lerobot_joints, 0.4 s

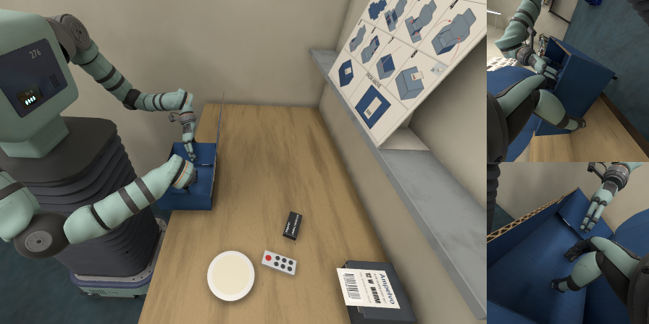R joints 37 24 -37 86 89 -83 -24, 444 -46 815, 1 0 -100, 5 100 0, 49, tips 13 9 105, 18 70 105, 3 70 105. L joints 16 22 -17 105 79 -85 -42, 436 114 838, 34 -7 -94, -4 100 -9, 65, tips 13 -7 105, 18 -87 105, 4 -81 106. Torso joints 288. Base. Camera 619 -539 1405, 1 73 -68, 100 2 3
{"right_j1.pos": 36.9, "right_j2.pos": 24.0, "right_j3.pos": -37.4, "right_j4.pos": 86.1, "right_j5.pos": 88.5, "right_j6.pos": -83.1, "right_j7.pos": -23.5, "right_grip.pos": 60, "right_thumb_x.pos": 12.8, "right_thumb_y.pos": 8.8, "right_thumb_z.pos": 104.5, "right_index_x.pos": 17.7, "right_index_y.pos": 70.0, "right_index_z.pos": 105.2, "right_middle_x.pos": 3.4, "right_middle_y.pos": 70.0, "right_middle_z.pos": 105.1, "left_j1.pos": 16.4, "left_j2.pos": 22.0, "left_j3.pos": -16.7, "left_j4.pos": 105.2, "left_j5.pos": 79.0, "left_j6.pos": -85.3, "left_j7.pos": -42.2, "left_grip.pos": 80, "left_thumb_x.pos": 12.7, "left_thumb_y.pos": -6.7, "left_thumb_z.pos": 104.8, "left_index_x.pos": 18.0, "left_index_y.pos": -86.9, "left_index_z.pos": 105.0, "left_middle_x.pos": 3.7, "left_middle_y.pos": -81.4, "left_middle_z.pos": 105.6, "t1.pos": 287.6, "forward.pos": 0.0, "left.pos": 0.0, "turn_left.pos": 0.0}

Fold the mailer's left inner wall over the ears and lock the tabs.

{"right_j1.pos": 37.1, "right_j2.pos": 23.4, "right_j3.pos": -38.2, "right_j4.pos": 84.4, "right_j5.pos": 87.5, "right_j6.pos": -83.1, "right_j7.pos": -23.7, "right_grip.pos": 65, "right_thumb_x.pos": 12.2, "right_thumb_y.pos": 8.8, "right_thumb_z.pos": 104.5, "right_index_x.pos": 18.7, "right_index_y.pos": 72.1, "right_index_z.pos": 106.1, "right_middle_x.pos": 3.2, "right_middle_y.pos": 75.8, "right_middle_z.pos": 106.6, "left_j1.pos": 16.3, "left_j2.pos": 22.1, "left_j3.pos": -16.6, "left_j4.pos": 104.8, "left_j5.pos": 79.0, "left_j6.pos": -85.0, "left_j7.pos": -42.8, "left_grip.pos": 79, "left_thumb_x.pos": 12.7, "left_thumb_y.pos": -10.0, "left_thumb_z.pos": 104.9, "left_index_x.pos": 17.9, "left_index_y.pos": -87.2, "left_index_z.pos": 105.1, "left_middle_x.pos": 3.7, "left_middle_y.pos": -83.0, "left_middle_z.pos": 105.6, "t1.pos": 287.0, "forward.pos": -0.1, "left.pos": -0.2, "turn_left.pos": 0.0}
